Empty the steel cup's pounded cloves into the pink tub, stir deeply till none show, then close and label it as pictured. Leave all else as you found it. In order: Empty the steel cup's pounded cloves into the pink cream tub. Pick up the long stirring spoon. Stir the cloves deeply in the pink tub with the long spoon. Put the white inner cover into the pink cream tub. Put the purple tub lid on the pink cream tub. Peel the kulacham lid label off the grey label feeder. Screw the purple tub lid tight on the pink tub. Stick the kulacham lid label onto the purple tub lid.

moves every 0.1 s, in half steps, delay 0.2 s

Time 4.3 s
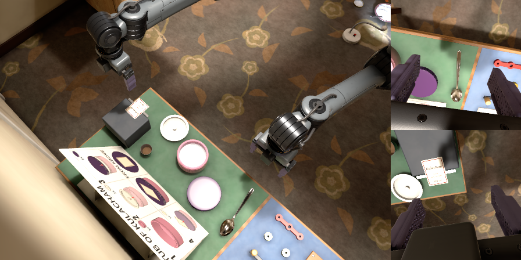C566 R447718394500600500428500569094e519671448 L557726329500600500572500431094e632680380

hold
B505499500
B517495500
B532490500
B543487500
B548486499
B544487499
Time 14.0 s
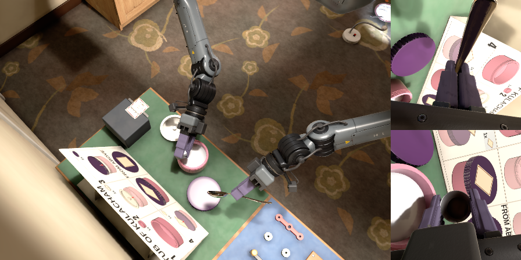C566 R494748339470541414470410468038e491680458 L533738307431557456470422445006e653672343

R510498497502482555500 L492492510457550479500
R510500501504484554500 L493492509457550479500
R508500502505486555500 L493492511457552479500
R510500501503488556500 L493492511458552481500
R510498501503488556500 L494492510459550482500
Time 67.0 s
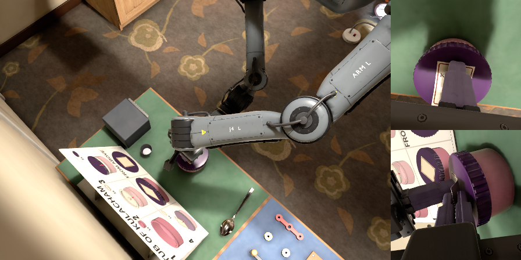C566 R505754350434531432522595522007e548684456 L498757342500600501428499570000e562653328

R520492523
R528488532
R533482543500500500540
R526476559500500500540 L504504502
R512472572498500501540 L504500502
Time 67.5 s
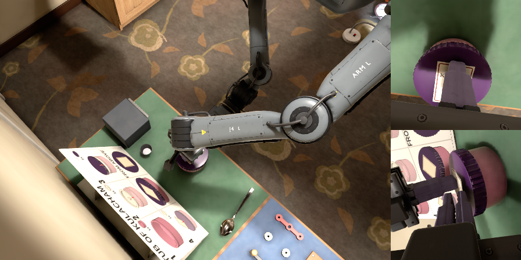C566 R510751355434531432522595523007e551683462 L498757342500600501428499570000e562653329

R503468580498500501540 L509492507
R498468578500500500540e489480583 L513484513
R496474560500500500528 L516488516
R497484539 L516498516
R499492517 L512510509
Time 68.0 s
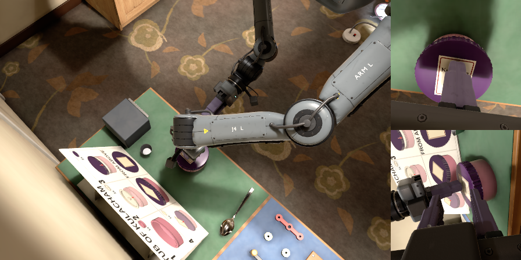C566 R513744374434532432522595523046e552679483 L500755344500600501428499570000e564653327

R500498504 L505518504
L498516501
L498510501
hold
hold
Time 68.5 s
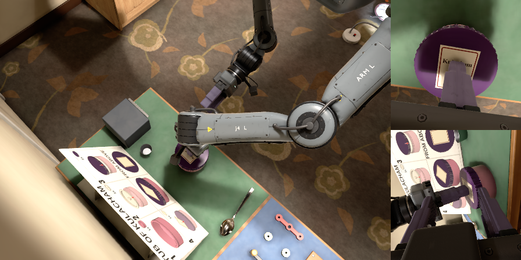C566 R513741379434531432522595522060e551677489 L502757346500600500428499570000e565654327

L503506501
L503500501
L506492506
L512484512
L516488516
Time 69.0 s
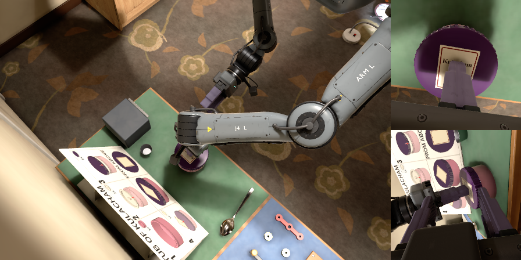C566 R513741379434531432522595522060e551677489 L502757346500600500428500570000e566655326

L517498518
L512510512
L503518505
L500516500
L500510500
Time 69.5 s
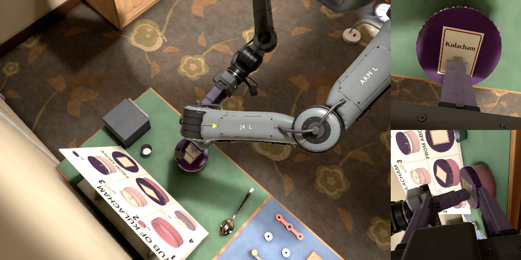C566 R513741379434531432522595522060e551677489 L506756350500600500428499570000e568655325

hold
L500510500
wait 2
L500500500
L502488499500496500540
L508468493502488499540
L519458484503476498540
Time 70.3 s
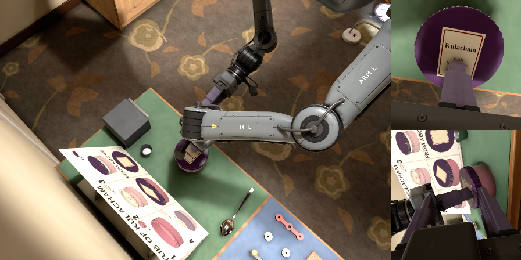C566 R513741379434531432522595522060e551677489 L506757350500600500428500570000e568656325

L537464469506450499540
L554474458509426499540
L564478451511414498540
L563478449511412498531
L558478449511412498500e586496461
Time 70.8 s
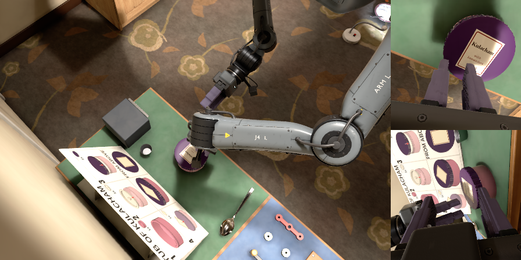C566 R513741379434531432522595522060e551677489 L513748344499600505408498539029e579656317

L556480453511418498500e576482460
L543484463508438498500e560486471
L528490476506458499500
L513496490504478500500
L503500498502494499500
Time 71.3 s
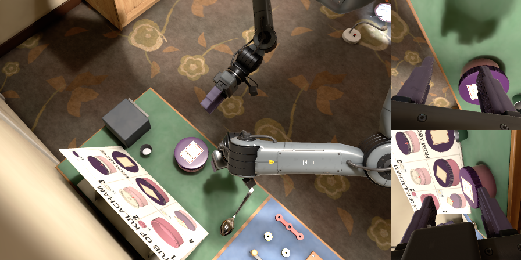C566 R513741379434531432522595522060e551677489 L529742331494599511406499465060e601655307

hold
L500500500
hold
hold
hold
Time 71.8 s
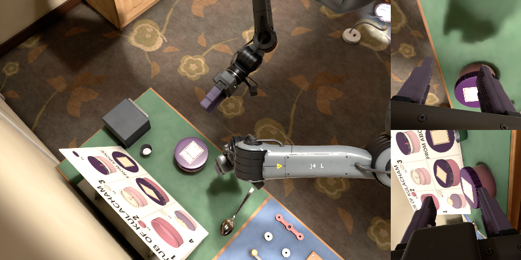C566 R513741379434531432522595522060e551677489 L530742330493599513410500456060e604655307

hold
hold
hold
hold
hold
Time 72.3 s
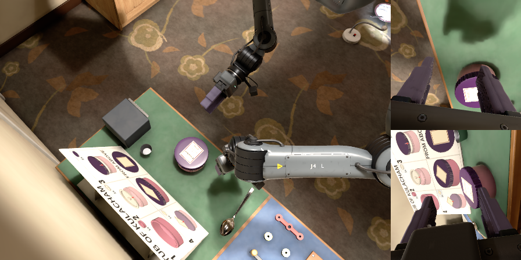C566 R513741379434531432522595522060e551677489 L530742330494599513410500456060e604655307

hold
hold
hold
hold
hold
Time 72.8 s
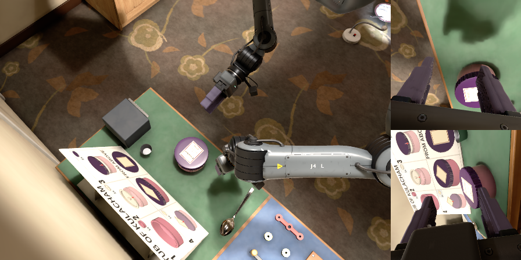C566 R513741379434531432522595522060e551677489 L530742330494599513410500456060e604655307

done
